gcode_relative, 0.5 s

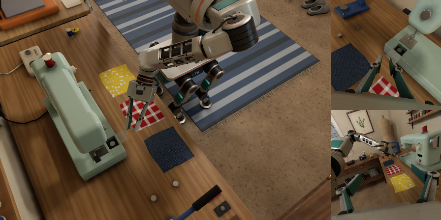R 466 -46 268, 17 98 -12, 98 -18 -10, 144. L 654 488 102, 58 40 -71, 57 -82 1, 24. Camera 838 980 1014, -31 -45 -84, -84 55 2

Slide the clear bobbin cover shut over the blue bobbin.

T1 G91 G1 X0.0 Y0.1 Z0.0 A0.0 B0.0 C0.0 S143.9
T2 G91 G1 X6.2 Y0.2 Z-2.2 A0.0 B0.0 C0.0 S0.0
